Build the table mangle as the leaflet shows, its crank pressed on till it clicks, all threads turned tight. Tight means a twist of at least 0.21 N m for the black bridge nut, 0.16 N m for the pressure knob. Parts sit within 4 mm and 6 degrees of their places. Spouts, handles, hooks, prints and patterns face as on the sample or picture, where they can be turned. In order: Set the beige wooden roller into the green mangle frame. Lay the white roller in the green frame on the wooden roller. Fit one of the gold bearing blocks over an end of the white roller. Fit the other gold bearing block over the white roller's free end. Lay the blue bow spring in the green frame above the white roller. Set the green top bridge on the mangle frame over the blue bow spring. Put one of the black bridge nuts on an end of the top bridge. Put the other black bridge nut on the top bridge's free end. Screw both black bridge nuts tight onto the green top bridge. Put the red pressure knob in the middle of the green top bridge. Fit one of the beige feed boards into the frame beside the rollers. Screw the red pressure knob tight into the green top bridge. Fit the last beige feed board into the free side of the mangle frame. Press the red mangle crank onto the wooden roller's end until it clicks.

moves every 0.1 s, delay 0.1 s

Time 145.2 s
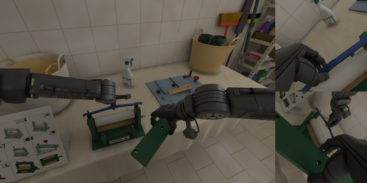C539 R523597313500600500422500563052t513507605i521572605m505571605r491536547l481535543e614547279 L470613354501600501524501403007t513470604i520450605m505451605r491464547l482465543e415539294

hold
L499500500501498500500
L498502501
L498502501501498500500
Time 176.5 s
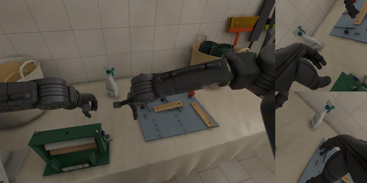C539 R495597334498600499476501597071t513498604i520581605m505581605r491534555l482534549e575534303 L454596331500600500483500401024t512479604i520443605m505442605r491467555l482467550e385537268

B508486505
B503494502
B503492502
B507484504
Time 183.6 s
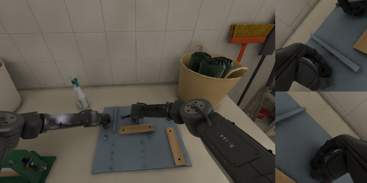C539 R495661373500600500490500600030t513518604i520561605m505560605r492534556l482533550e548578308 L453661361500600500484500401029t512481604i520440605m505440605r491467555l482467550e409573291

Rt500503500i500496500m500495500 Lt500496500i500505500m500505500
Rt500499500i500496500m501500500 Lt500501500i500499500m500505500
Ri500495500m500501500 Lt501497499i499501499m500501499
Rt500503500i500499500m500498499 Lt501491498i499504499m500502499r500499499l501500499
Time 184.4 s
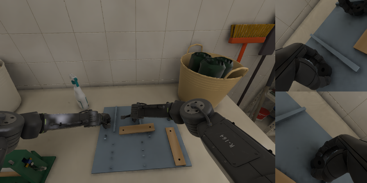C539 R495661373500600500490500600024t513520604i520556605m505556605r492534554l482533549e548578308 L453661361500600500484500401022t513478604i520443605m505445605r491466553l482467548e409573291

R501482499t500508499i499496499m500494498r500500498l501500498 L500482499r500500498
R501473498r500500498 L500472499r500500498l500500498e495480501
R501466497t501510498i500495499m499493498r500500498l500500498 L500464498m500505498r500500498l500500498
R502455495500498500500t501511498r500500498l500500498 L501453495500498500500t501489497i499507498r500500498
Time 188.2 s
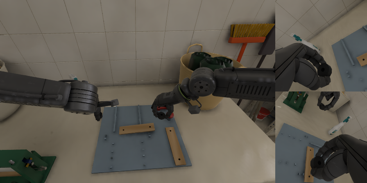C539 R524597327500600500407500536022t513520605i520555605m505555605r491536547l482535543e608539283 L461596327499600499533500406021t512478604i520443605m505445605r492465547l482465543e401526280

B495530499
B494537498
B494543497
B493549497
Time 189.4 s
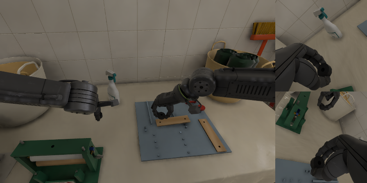C539 R524597327500600500407500536022t513520605i520555605m505555605r491536547l482535543e609539283 L461596327500600500533500406021t512478604i520443605m505445605r492465547l482465543e402526280

Lt500488497i499508498r500499500 B490570496
L500499499 B490569496
B490567496
B491564496
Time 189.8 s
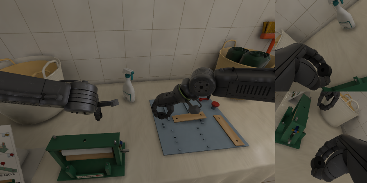C539 R524597327500600500407500536022t512520604i520555605m505555606r491536547l482535543e609539283 L461596327500600500533500406021t511478604i520443605m505445605r492464547l482465543e402526280

B492559496
B492554496
B492549497
B494543498
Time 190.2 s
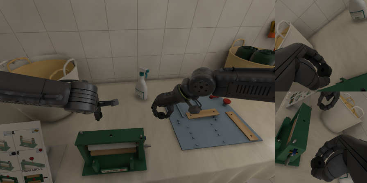C539 R524597327501600500407501536022t512520604i520555605m505555606r491536547l482535543e610539283 L461597327500600499533499406021t511478604i520443605m505445605r492464547l482465543e403526280

Lt502488497i499508498m500505499 B495536498
B496529498
B496523498
B498515499
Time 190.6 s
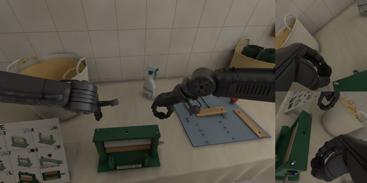C539 R524597327501600500407501536022t512520604i520555605m505555606r491536547l482535543e610539283 L461597327500600500533500406021t511478604i520443605m505445605r492464547l482465543e403526280

B499507500
Rt501513496m500491496
R503500500
hold
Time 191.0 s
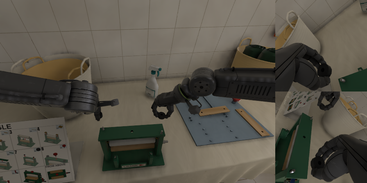C539 R524597327500600500407500536022t512520604i520555605m505555606r491536547l482535543e609539283 L461597327500600500533500406021t511478604i520443605m505445605r492464547l482465543e403526280

hold
hold
hold
Lt503488498
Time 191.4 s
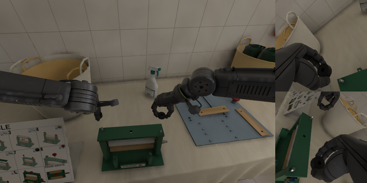C539 R524597327500600500407500536022t513520604i520555605m505555605r491536547l482535543e609539283 L461596327500600499533500406021t511478604i520443605m505445605r492464547l482465543e402526280

hold
hold
hold
R500500498500495500500 L500500498500494500500e508494503
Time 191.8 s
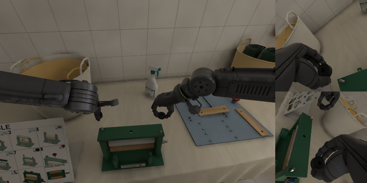C539 R524597327500600500407500536022t513520604i520555605m505555605r491536547l482535543e609539283 L461596327500600499533500406021t512479605i520444605m505445605r492464547l482465543e402526280

R500501496500489500500 L500501498500488500500t501487496e517486505
R500502495500483500500 L501502498501482500500e527478507
R501503495500479501500 L501503498501478500500e534473507
R501503494500477501500 L501503498501476501500e540472506
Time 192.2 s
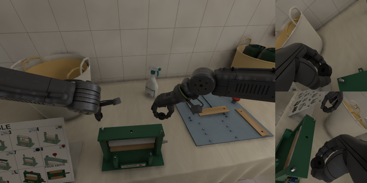C539 R524597326500600500404501527022t513520604i520555605m505555605r491536547l482535543e609540284 L461597327500600499543499410021t512478604i520443605m505445605r492464547l482465543e406522281

R501503494500476501500 L500503497500475501500e542473505
R500503494500476500500 L500503497500475501500e544475503
R500503494500476500500 L500503497500475500500e545476502
R500503494500476500500 L500503498501475500500e542482502
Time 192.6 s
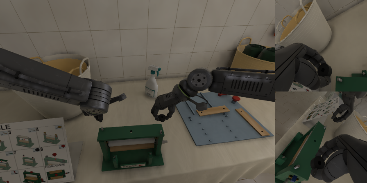C539 R524598325500600500400500500022t513520604i520555605m505555605r491536547l482535543e608544286 L461598326500600500566500425021t512478604i520443605m505445605r492464547l482465543e419513283

R500503493500477501500 L500503498501475500500
R500503494500477501500 L500503498501475501500
R500503494500476501500 L500504497500475501500
R500503494500476500500 L500504497500475501500
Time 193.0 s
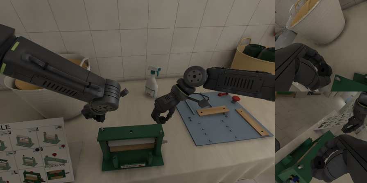C539 R524600323499600500404499473022t513520604i520555605m505555605r491536547l482535543e605547289 L462600326500600501585501447021t512478604i520443605m505445605r492464547l482465543e430509284

R500503494500476500500 L500504497500475500500e517506509
R499503494500476500500 L500504497500475500500e523501505
R500504494500477500500 L500504497501476500500e523500504
R500506494500479500500 L500506497501478500500e519504506
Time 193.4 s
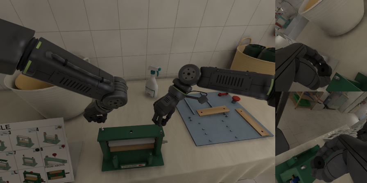C539 R525601322499600500415499448022t513520604i520555605m505555605r491536547l482535543e602549292 L462601325499600500596501473021t512478604i520443605m505445605r492464547l482465543e436510286

R500510495500483500500 L500510498501481500500
R499516496500488500500 L499517498500487500500
R499521497500493500500 L499521498500492500500
R499517498e495504504 L499517498
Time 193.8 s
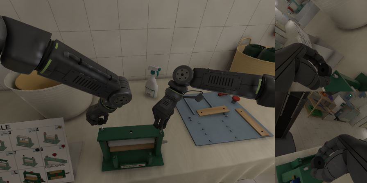C539 R525604320499600499428498431022t513520604i520555605m505555605r491536547l482535543e599551295 L462605325499600501600501496021t512478604i520443605m505445605r492464547l482465543e441512289

Re496501503
Rt502514497m500492497 L500503499
hold
hold
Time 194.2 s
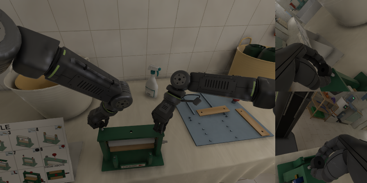C539 R525609320498600499430498429022t513520604i520555605m505555605r491536547l482535543e598552296 L462609324499600501600501499021t512478604i520443605m505445605r492464547l482465543e442515290

hold
hold
hold
Rt499514497 L498500499
hold
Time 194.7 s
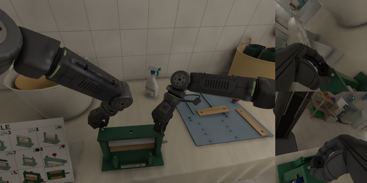C539 R525609320498600499429498429022t514520604i520555605m505555605r491536547l482535543e598552296 L462609325499600501600501499021t512478604i520443605m505445605r492464547l482465543e442515290

Lt500488497
hold
hold
R499500500501500500500
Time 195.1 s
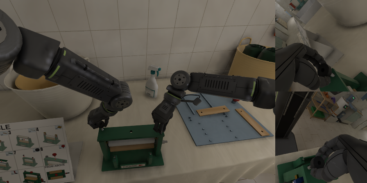C539 R525609320498600499429498429022t513520604i520555605m505555605r491536547l482535543e598552296 L462609325499600501600501499021t511478604i520444605m505445605r492464547l482465543e442515291

R499502500 L500501498500500501500
R499503500501500499500 L500503498
R499504500 L500504498
R499504500 L499504498
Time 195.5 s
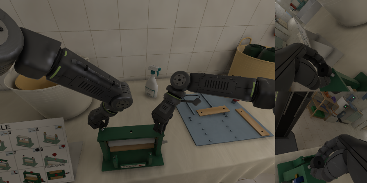C539 R525609320499600500429499429022t513520604i520555605m505555605r491536547l482535543e598552296 L462610325498600501600502499021t511478604i520444605m505445605r492464547l482465543e443515291

R499504499501500500500 L499504499
R499504499 L499504499t502488497
R499505499 L499504499
R499506499 L499504499
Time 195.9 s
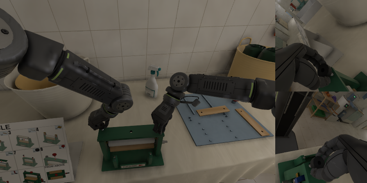C539 R525611320499600500429500429022t513520604i520555605m505555605r491536547l482535543e598552296 L462611324498600501600502499021t511478604i520444605m505445605r492464547l482465543e443516291

R499499499 L499499499
hold
L500497499
hold
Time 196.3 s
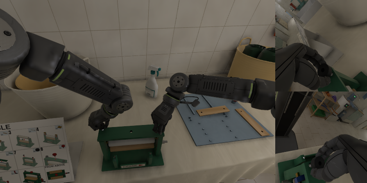C539 R525611321499600501429500429022t513520605i520555605m505554605r491536547l482535543e597553296 L462612325498600501600502499021t511478604i520444605m505445605r492464547l482465543e443516292

hold
hold
hold
hold
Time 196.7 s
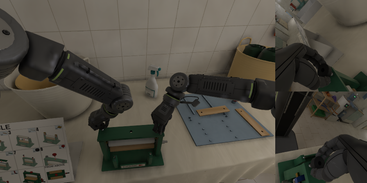C539 R524611321499600501429500429022t513520604i520555605m505555605r491536547l482535543e597553296 L462611324498600501600502499021t511478604i520444605m505445605r492464547l482465543e443516292

hold
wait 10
Rt502514497
Lt503488497i499509497m500505497
R500498498502500501500 L499498499500500501500
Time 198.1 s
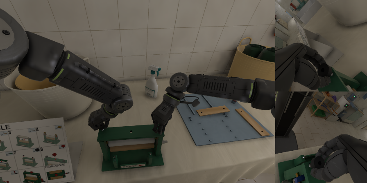C539 R524611321499600501429500429022t513520605i520555605m505555605r491536547l482535543e597553296 L462611324498600501600502499021t511478604i520444605m505445605r492464547l482465543e443516292

R500496497504500503500 L499496499
R500496497505500503500
R500497496505500503500 L500499499
R500500497 L499502499
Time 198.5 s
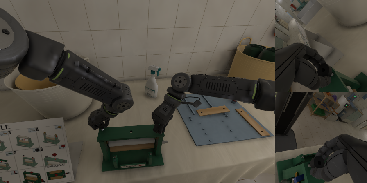C539 R525610320497600504429500429022t514520605i520555605m505554605r491536547l482535543e599553295 L462611324497600500600503499021t513479604i520444605m505446604r492464547l482465543e443516291

R500502498t499514496 L499504499
R499503499 L499505499t501487497i499508498m500503499
R499503499 L499506499
R499504499 L499506498
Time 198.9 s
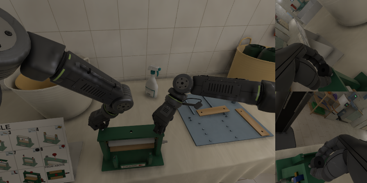C539 R525611320495600507429501429022t514520604i520555605m505555605r491536547l482535543e600553294 L462612325497600500600503499021t513479604i520444605m505446604r492464547l482465543e444517292

R499505499 L499506498
R499506499 L500507498
R499506499 L500507499
R500507499 L499505499
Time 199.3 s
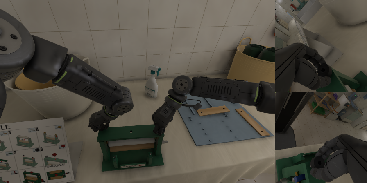C539 R525612320495600507429501429022t514520604i520555605m505555605r491536547l482535543e600554294 L462614324497600500600503499021t512479604i520444605m505446604r492464547l482465543e444518293

R500506499
R499498499 L499499499
R499496499
hold
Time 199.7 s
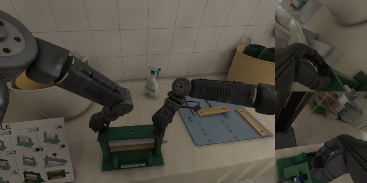C539 R525614320495600507429501429022t514520604i520555605m505555605r491536547l482535543e600555294 L462615325497600501600503499021t512478604i520443605m505445605r492464547l482465543e444519293

hold
hold
hold
hold
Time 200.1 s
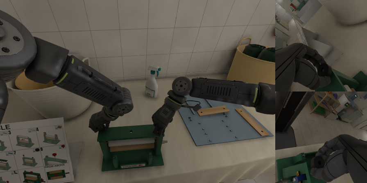C539 R525613320495600507429501429022t514520604i520555605m505555605r491536547l482535543e600554294 L462615324497600501600503499021t512478604i520443605m505445605r492464547l482465543e444519293

hold
hold
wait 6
Rt499513497i499494498
hold
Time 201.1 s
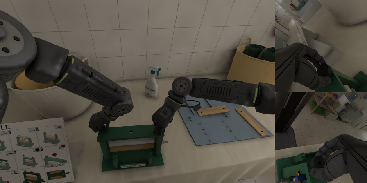C539 R525613320495600507429501429022t514520604i520555605m505555605r491536547l482535543e600554294 L462615324497600500600503499021t512478604i520443605m505445605r492464547l482465543e444519293

hold
hold
hold
hold
hold
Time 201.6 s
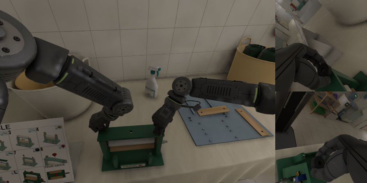C539 R525613320495600507429501429022t513520604i520555605m505555605r491536547l482535543e600554294 L462615324497600500600503499021t512478604i520443605m505445605r492464547l482465543e444519293

hold
hold
hold
hold
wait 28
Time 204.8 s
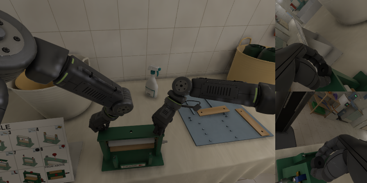C539 R525613320495600507429501429022t513520604i520555605m505555605r491536547l482535543e600554294 L462615324497600500600503499021t512478604i520443605m505445605r492464547l482465543e444519293

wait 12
Rt501514497i499495499
hold
hold
hold
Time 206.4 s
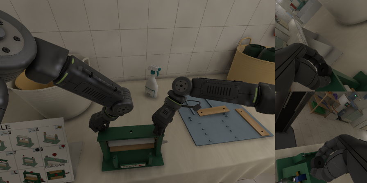C539 R525613320495600507429501429022t513520605i520555605m505555605r491536547l482535543e600554294 L462615324497600500600503499021t512478604i520443605m505445605r492464547l482465543e444519293

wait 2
Lt501488497m501504499
hold
R499501499
R499502499500499501500
R499504499
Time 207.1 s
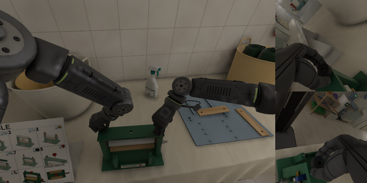C539 R525613320495600507429501429022t514520605i520555605m505555605r491536547l482535543e600554294 L462615324497600500600503499021t512478604i520443605m506445605r492464547l482465543e444519293

hold
R499502500
R499501499
hold
hold
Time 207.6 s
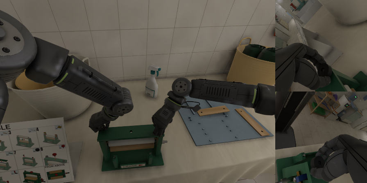C539 R525614320494600507430501429022t514520605i520555605m505555605r491536547l482535543e600555294 L462615325497600500600503499021t512478604i520443605m506445605r492464547l482465543e444519293

Rt499513496
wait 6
Lt502488497
hold
hold
hold
hold
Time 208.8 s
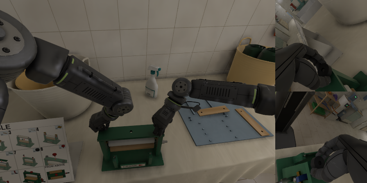C539 R525614320494600507430501429022t514520604i520555605m505555605r491536547l482535543e600555294 L462615325497600500600503499021t512478604i520443605m506445605r492464547l482465543e444519293

hold
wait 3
Rt498513497
hold
hold
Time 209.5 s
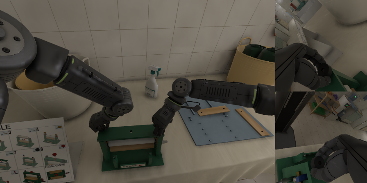C539 R525614320494600507430501429022t513520604i520555605m505555605r491536547l482535543e600555294 L462615325497600500600503499021t512478604i520443605m506445605r492464547l482465543e444519293

hold
hold
hold
hold
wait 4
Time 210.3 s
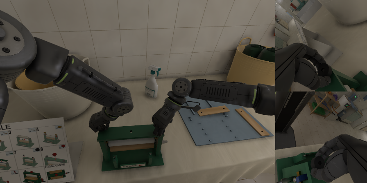C539 R525614320494600507430501429022t513520604i520555605m505555605r491536547l482535543e600555294 L462615325497600500600503499021t512478604i520443605m506445605r492464547l482465543e444519293

hold
Lt503488497m499504499
hold
hold
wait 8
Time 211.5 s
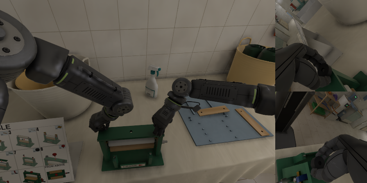C539 R525614320494600507430501429022t513520604i520555605m505555605r491536547l482535543e600555294 L462615325497600500600503499021t512478604i520443605m505445605r492464547l482465543e444519293

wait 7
Rt500513497
hold
hold
hold
hold
hold
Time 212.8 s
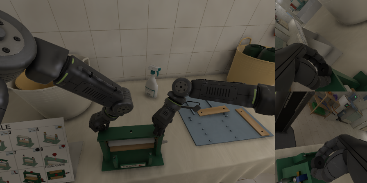C539 R525614320494600507430501429022t513520604i520555605m505555605r491536547l482535543e600555294 L462615325497600500600503499021t512478604i520443605m505445605r492464547l482465543e444519293

hold
hold
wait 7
Lt501488498
hold
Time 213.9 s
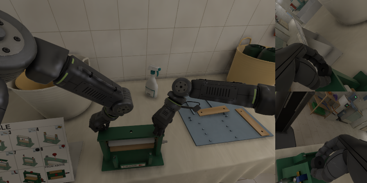C539 R525614320494600507430501429022t513520604i520555605m505555605r491536547l482535543e600555294 L462615325497600500600503499021t512478605i520443605m505445605r492464547l482465543e444519293

hold
hold
hold
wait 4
R499500500497500497500t500514497m500491496 L499500499500500498500t502487496m500505498
